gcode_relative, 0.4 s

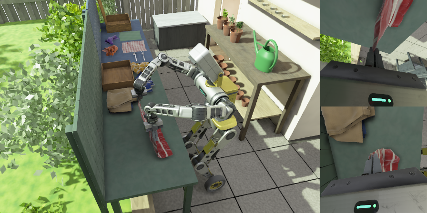R 527 -211 1008, 0 -37 -93, -100 1 0, 2. L 527 206 1010, 0 38 -93, -100 0 0, 2. Base. Camera 769 1112 2112, -22 -71 -66, -95 32 -3

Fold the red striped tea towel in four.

T1 G91 G1 X24.8 Y0.1 Z-24.4 A0.2 B-0.9 C0.1 S0.0
T2 G91 G1 X26.4 Y-0.3 Z-25.2 A0.3 B-1.0 C0.1 S0.1
